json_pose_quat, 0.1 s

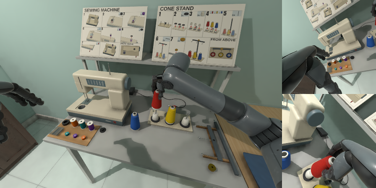R 617 -120 200, 0 0 -100, 97 23 0, 35, tips 17 19 123, 26 72 125, 6 70 124, -13 42 57. L 359 299 319, 6 -4 -100, -100 -7 -5, 96, tips 17 13 122, 29 -106 123, 6 -107 125, -18 -107 121. Base. Head -3 34. Camera 139 -5 528, 83 -4 -56, -5 -100 0
{"right": {"position": [0.617, -0.120, 0.200], "rotation": [0.003, 0.619, 0.785, -0.001], "gripper": 0.035, "thumb": [0.017, 0.019, 0.123], "index": [0.026, 0.072, 0.125], "middle": [0.006, 0.070, 0.124], "ring": [-0.013, 0.042, 0.057]}, "left": {"position": [0.359, 0.299, 0.319], "rotation": [0.003, -0.732, 0.681, -0.035], "gripper": 0.096, "thumb": [0.017, 0.013, 0.122], "index": [0.029, -0.106, 0.123], "middle": [0.006, -0.107, 0.125], "ring": [-0.018, -0.107, 0.121]}, "base": [0.000, 0.000, 0.000], "head": [-0.054, 0.593]}

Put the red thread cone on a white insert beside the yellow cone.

{"right": {"position": [0.615, -0.120, 0.179], "gripper": 0.020, "thumb": [0.019, 0.039, 0.118], "index": [0.025, 0.059, 0.122], "middle": [0.006, 0.061, 0.121]}}
